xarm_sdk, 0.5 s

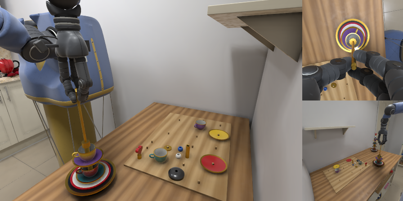R 530 -344 326, 0 0 -100, -98 18 0, 0, tips 0 -9 176, 15 10 178, -15 2 175. Base. Camera 954 -622 475, -50 79 -35, 85 53 -1
arm.set_servo_cartesian([530.4, -344.0, 325.7, 179.8, 0.2, -100.2])
arm.set_gripper_position(0)
arm.move_thumb(0.0, -8.9, 175.7)
arm.move_index(15.2, 9.8, 178.0)
arm.move_middle(-15.2, 1.6, 174.8)
base.move(0.0, 0.0, 0.0)

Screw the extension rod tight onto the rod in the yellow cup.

arm.set_servo_cartesian([535.3, -347.8, 326.2, 179.7, 0.1, -156.3])
arm.move_thumb(0.0, 9.3, 166.8)
arm.move_index(15.2, -8.0, 169.9)
arm.move_middle(-15.2, -6.1, 171.0)
base.move(0.0, 0.1, 0.0)
